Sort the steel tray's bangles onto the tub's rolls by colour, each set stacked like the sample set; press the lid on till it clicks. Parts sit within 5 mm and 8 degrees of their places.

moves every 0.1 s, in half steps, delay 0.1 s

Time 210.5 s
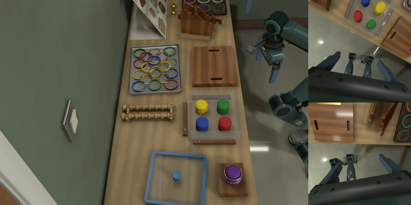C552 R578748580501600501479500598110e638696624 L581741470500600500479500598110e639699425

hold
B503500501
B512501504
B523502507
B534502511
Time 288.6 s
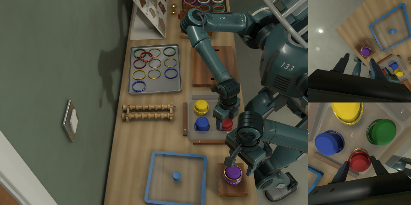C552 R546800452501600500572499570064e518717516 L545746376500600500441500581060e616710363

R500516500499500502510
R500504500499500502508
hold
R500500500
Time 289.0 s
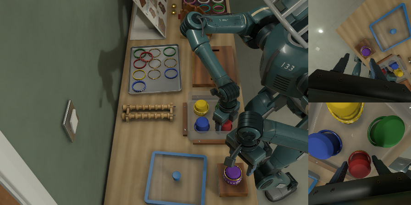C552 R546804452500600500572500570072e517719515 L545746376500600500441500581060e616710363

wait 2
R500474500
R498448504
R489430517e507460533
R475424534
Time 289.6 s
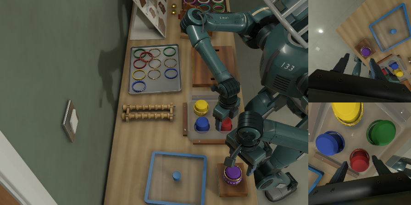C552 R546796453500600500572500570072e518717517 L545746376500600500441500581060e616710363

R458452557502500501500
R440484577
R435500585502500501500
R434502587503500504500e497506597
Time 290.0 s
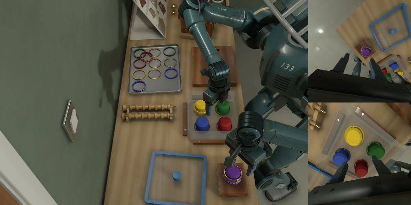C552 R535787466499600500572500570072e517712533 L545746376500600500441500581060e616711363

R432502586e504508596
R436502584e510514594
R434504587501500503500e515518593
R434502587503500504500
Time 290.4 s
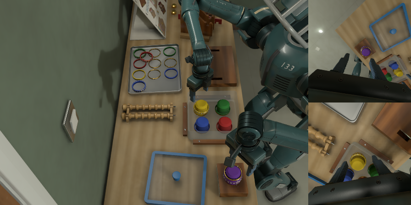C552 R520788485498600501572501570072e517714555 L545746376500600500441500581060e616710363

R432502586
R432504586504500502500
R435506585503500504500
R435508585e531522560
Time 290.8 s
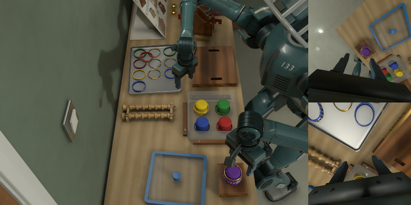C552 R506789505496600502571501570072e522720574 L545746376500600500441500581060e616710363

R435508585e532520554
R432508586503500504500e529524548
R435510585e527524542
R435510585e523520533
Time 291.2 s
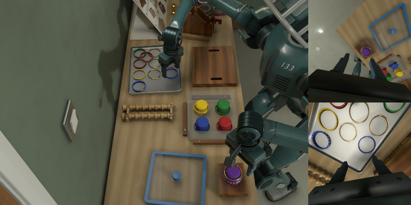C552 R490791526494600503571502570072e531727589 L545746376500600500441500581060e616710363

R435508585501500503500e521518528
R435510585503500504500
R433510584
R434508583501500503500
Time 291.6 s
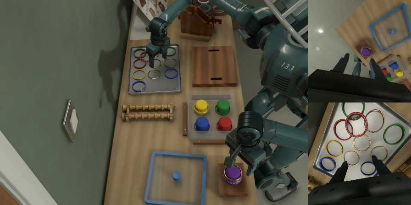C552 R475793545493600503571503570072e534731594 L545746376500600500441500581060e616710363

R442508577
R451506564503500504500
R465504543
R482502520
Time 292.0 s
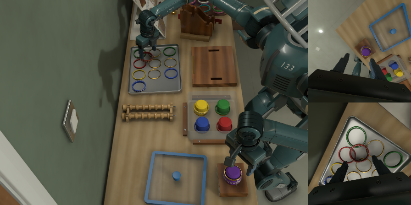C552 R465795559492600504571503570072e534732594 L545746376500600500441500581060e616710363

R493502508
R496500503
hold
hold
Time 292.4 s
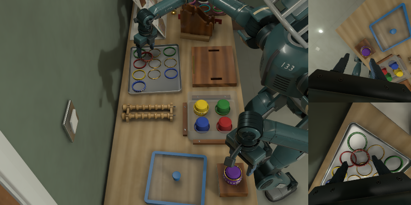C552 R463795560491600504571503570072e534733594 L545746376500600500441500581060e616710363

hold
R500514500499500502500
R501528498496500503500
R500532500e500500500
R497530501e496498495
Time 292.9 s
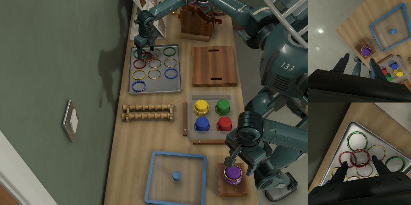C552 R463798560490599503571505570072e534734594 L545746376500600500441500581060e616710363

R498520499
R500512500
hold
hold
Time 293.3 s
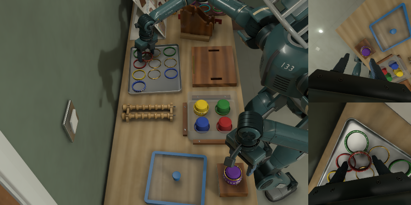C552 R463803560490599503571505570072e534734594 L545746376500600500441500581060e616711363

R501500498500500500488
hold
hold
hold
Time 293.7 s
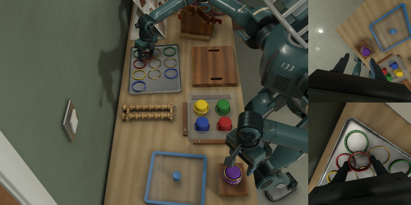C552 R463803560490599503571505570064e534734594 L545746376500600500441500581060e616711363

R501496498
R507476492
R516458479
R539462450499500497500
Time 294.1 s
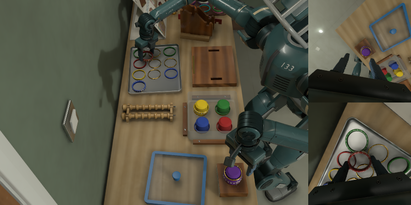C552 R464799559490599502571505570064e534733594 L545746376500600500441500581060e616711363

R557474424
R565482415499500497500
R569486412499500497500
R570486410500500496500e484480480
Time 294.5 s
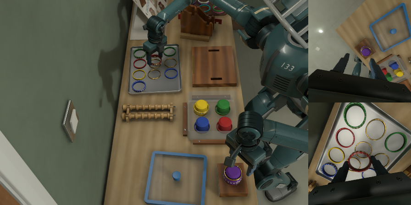C552 R477793543491600502571505570064e535732594 L545746376500600500441500581060e616711363

R570486410e480474473
R567488411497500496500e478476470
R568488409497500496500e475476463
R570488410e472470455
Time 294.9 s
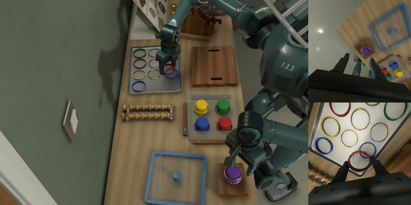C552 R494790520494600502571503570064e529725587 L545746376500600500441500581060e616710363

R567486411497500496500
R567488411
R570492410499500497500
R569494412499500497500e472470423
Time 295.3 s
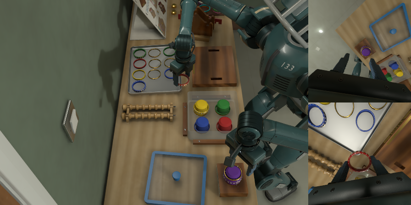C552 R509787501495600502572502570064e522719573 L545746376500600500441500581060e616710363

R568496409497500496500e475470413
R568498409e477476408
R568498409497500496500e482480404
R567498411e489482403
